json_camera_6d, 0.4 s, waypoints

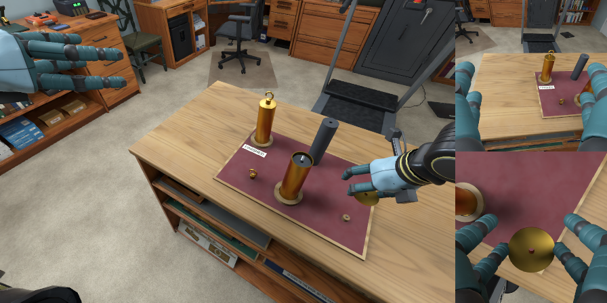R 325 80 483, 2 36 93, 100 6 -5, 67, tips 19 -42 131, 19 41 131, -19 32 132, -19 -33 132. L -210 -144 320, 62 -34 70, 77 42 -47, 112, tips 19 66 131, 19 -66 131, -19 -66 131, -19 66 131. Camera 563, 0 -67 -74
{"right": {"position": [0.325, 0.080, 0.483], "rotation": [0.078, -0.930, 0.359, 0.997, 0.064, -0.050], "gripper": 0.067, "thumb": [0.019, -0.042, 0.131], "index": [0.019, 0.041, 0.131], "middle": [-0.019, 0.032, 0.132], "ring": [-0.019, -0.033, 0.132]}, "left": {"position": [-0.210, -0.144, 0.320], "rotation": [0.135, -0.837, -0.530, 0.771, 0.425, -0.475], "gripper": 0.112, "thumb": [0.019, 0.066, 0.131], "index": [0.019, -0.066, 0.131], "middle": [-0.019, -0.066, 0.131], "ring": [-0.019, 0.066, 0.131]}}

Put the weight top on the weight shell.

{"right": {"position": [0.256, 0.015, 0.467], "rotation": [0.015, -0.931, 0.364, 1.000, 0.014, -0.006], "gripper": 0.066, "thumb": [0.019, -0.041, 0.131], "index": [0.019, 0.041, 0.131], "middle": [-0.019, 0.020, 0.131], "ring": [-0.019, -0.019, 0.130]}, "left": {"position": [-0.210, -0.144, 0.321], "rotation": [0.135, -0.838, -0.529, 0.772, 0.423, -0.474], "gripper": 0.112, "thumb": [0.019, 0.066, 0.131], "index": [0.019, -0.066, 0.131], "middle": [-0.019, -0.066, 0.131], "ring": [-0.019, 0.066, 0.131]}}
